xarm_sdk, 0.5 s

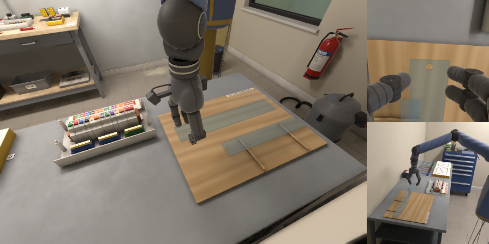R 881 -119 998, -3 2 -100, -94 -34 2, 49, tips 0 -35 176, 15 36 178, -15 37 178. Base. Camera 1186 -135 1337, -70 1 -71, 5 100 -3
arm.set_servo_cartesian([880.6, -119.4, 998.1, 178.7, 2.0, -70.4])
arm.set_gripper_position(275)
arm.move_thumb(0.0, -35.3, 175.9)
arm.move_index(15.2, 36.2, 177.6)
arm.move_middle(-15.2, 36.6, 177.6)
base.move(0.0, 0.0, 0.0)

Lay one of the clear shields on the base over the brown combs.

arm.set_servo_cartesian([832.7, -258.1, 997.8, 178.2, 2.2, -70.4])
arm.set_gripper_position(191)
arm.move_thumb(0.0, -1.9, 163.3)
arm.move_index(15.2, 7.7, 169.0)
arm.move_middle(-15.2, 9.1, 169.5)
